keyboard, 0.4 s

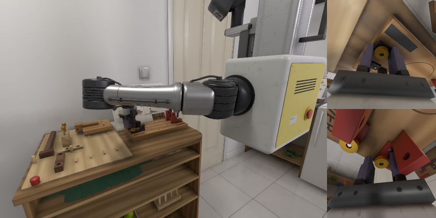R 68 305 967, 0 100 0, -98 0 21, 35. L -205 305 808, 0 100 0, 54 0 84, 35. Base. Camera 367, -1 26 97, 100 2 0

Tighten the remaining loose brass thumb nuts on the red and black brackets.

R> q48 L> q48
